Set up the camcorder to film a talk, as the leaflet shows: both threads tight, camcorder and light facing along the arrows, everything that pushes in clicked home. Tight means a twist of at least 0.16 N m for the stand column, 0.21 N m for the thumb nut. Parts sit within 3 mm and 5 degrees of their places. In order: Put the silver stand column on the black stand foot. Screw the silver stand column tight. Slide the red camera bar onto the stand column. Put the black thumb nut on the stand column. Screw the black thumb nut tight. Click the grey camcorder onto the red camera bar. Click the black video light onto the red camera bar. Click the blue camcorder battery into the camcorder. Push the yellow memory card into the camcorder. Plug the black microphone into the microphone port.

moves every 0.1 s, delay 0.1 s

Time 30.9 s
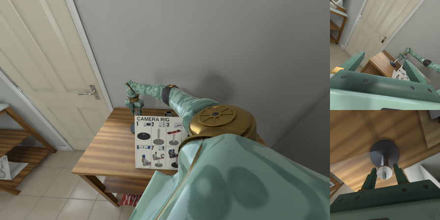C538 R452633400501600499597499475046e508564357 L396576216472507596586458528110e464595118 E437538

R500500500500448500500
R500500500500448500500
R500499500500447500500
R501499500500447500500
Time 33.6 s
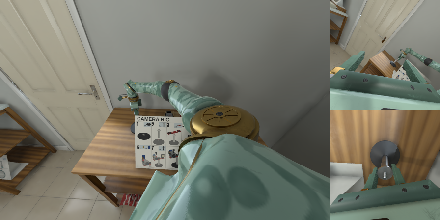C538 R452632400500600499476501597037e508560358 L396576216472507596586458528110e464595118 E437538

R501500499500554500500
R501500498500555500500e501507499
R501500498500553500500
R501500498500554500500
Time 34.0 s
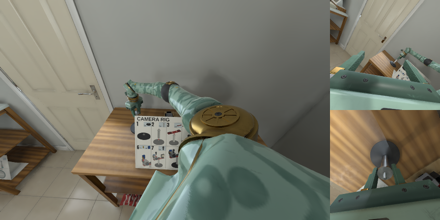C538 R452633400501600500562500579037e508562358 L396576216472507596586458528110e464595118 E437538

R501500498500554500500
R501500498499554500500
R501500498499553500500
R501500498500553500500
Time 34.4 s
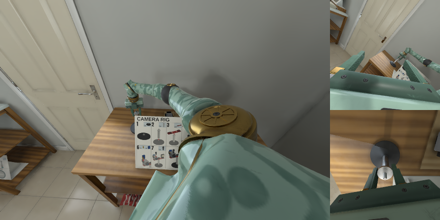C538 R452633400501600500600499508037e508564357 L396577216472507596586458528110e464595118 E437538

R500500498500554500500
R500500498500553500500
R500500498500553501500
R500500498500554501500
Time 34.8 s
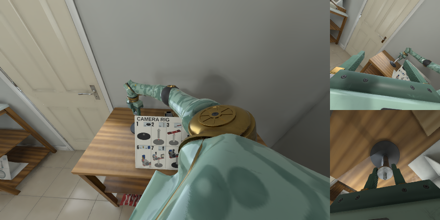C538 R452633400501600500575499434037e508565357 L396577216472507596586458528110e464595118 E437538

R500500498500553500500
R499500498500554500500
R499500499500554501500
R500500499500553501500
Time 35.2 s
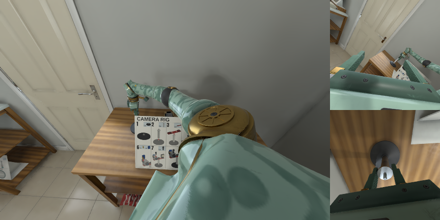C538 R452633400501600499503499400037e508567357 L396576216472507596586458528110e464595118 E437538

R500500499500550500500
R500500499500531500500
hold
hold
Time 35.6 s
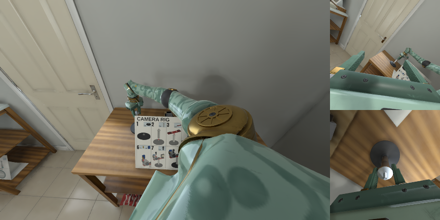C538 R452633400501600499440500420037e508568356 L396577216472507596586458528110e464595118 E437538

R500500499500500500500
R500500499500500500510
R500500499500500500509
hold
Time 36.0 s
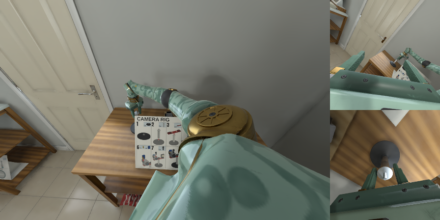C538 R452633400501600499439500421047e508568356 L396577216472507596586458528110e464595118 E437538

hold
R500499501500496500500
R500499501500477500500
R500499500500458500500
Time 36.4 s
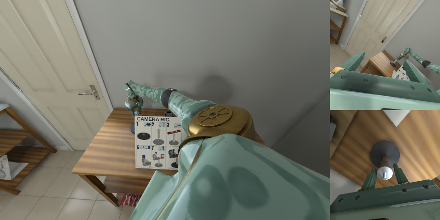C538 R452633400501600499446500416046e508568356 L396577216472507596586458528110e464595118 E437538

R501500500500450500500e501500500
R501500499500447500500
R500500499500447500500
R500499500500448500500
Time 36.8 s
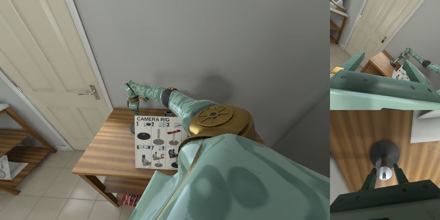C538 R452633400501600499520499402046e508567356 L396576216472507596586458528110e464595118 E437538

R500499500500448500500
R500499500500447500500
R500500500500447500500
R500500500500448500500
